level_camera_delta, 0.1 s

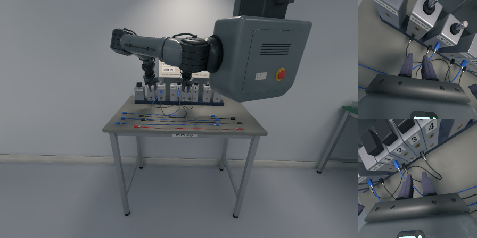R 58 349 1215, 0 87 50, 93 18 -32, 25. L -188 346 1221, 2 86 50, 94 -18 28, 25. Base. Camera 504, 1 44 90, 100 -2 0

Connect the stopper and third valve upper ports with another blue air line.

R545504464497527496500 L453500470497475503500 B500500500
